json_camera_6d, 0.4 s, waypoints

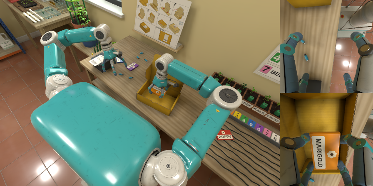R 109 -12 804, -3 61 79, -97 16 -16, 75, tips 0 -48 123, 40 0 123, 0 41 123, -46 0 123. L -151 -155 833, 19 72 67, 14 65 -74, 122, tips 0 68 123, 67 0 123, 0 -67 123, -67 0 123. Base. Camera 733, 3 -61 -79
{"right": {"position": [0.109, -0.012, 0.804], "rotation": [0.220, 0.779, -0.586, -0.975, 0.158, -0.156], "gripper": 0.075, "thumb": [0.000, -0.048, 0.123], "index": [0.040, 0.000, 0.123], "middle": [0.000, 0.041, 0.123], "ring": [-0.046, 0.000, 0.123]}, "left": {"position": [-0.151, -0.155, 0.833], "rotation": [0.972, -0.234, -0.017, 0.145, 0.654, -0.742], "gripper": 0.122, "thumb": [0.000, 0.068, 0.123], "index": [0.067, 0.000, 0.123], "middle": [0.000, -0.067, 0.123], "ring": [-0.067, 0.000, 0.123]}, "base": [0.000, 0.000, 0.000]}

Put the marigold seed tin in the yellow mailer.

{"right": {"position": [0.116, 0.007, 0.854], "rotation": [0.228, 0.777, -0.587, -0.973, 0.164, -0.161], "gripper": 0.061, "thumb": [0.000, -0.034, 0.121], "index": [0.020, 0.003, 0.118], "middle": [-0.001, 0.021, 0.119], "ring": [-0.025, 0.003, 0.120]}, "left": {"position": [-0.151, -0.155, 0.833], "rotation": [0.972, -0.234, -0.017, 0.145, 0.654, -0.742], "gripper": 0.122, "thumb": [0.000, 0.068, 0.123], "index": [0.067, 0.000, 0.123], "middle": [0.000, -0.067, 0.123], "ring": [-0.067, 0.000, 0.123]}, "base": [0.000, 0.000, 0.000]}
